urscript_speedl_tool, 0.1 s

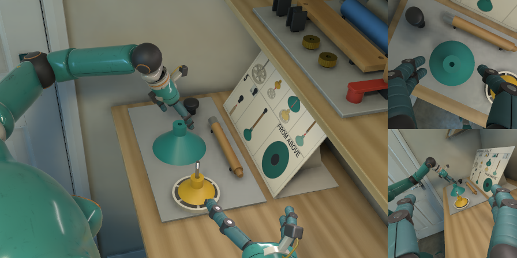R 121 640 561, -17 10 98, 94 32 13, 126, tips 0 -75 146, 12 74 147, -12 74 147. L -16 812 1057, 32 91 27, 62 2 -79, 91, tips 0 54 146, 12 -54 147, -12 -54 147. Base. Camera 944, 2 63 77, 100 -3 0

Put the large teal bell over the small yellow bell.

speedl(in_tool([0.000, 0.000, 0.000, 0.00, 0.00, 0.00]), a=5) # right
rq_move(0) # right
set_thumb([0.000, 0.000, 0.000]) # right
set_index([0.000, 0.000, 0.000]) # right
set_middle([0.000, 0.000, 0.000]) # right
speedl(in_tool([-0.040, 0.012, 0.105, 0.00, 0.00, 0.00]), a=5) # left
rq_move(112) # left
set_thumb([0.000, 0.000, 0.000]) # left
set_index([0.000, 0.021, 0.000]) # left
set_middle([0.000, 0.024, 0.000]) # left
set_base([0.000, 0.000, 0.00])
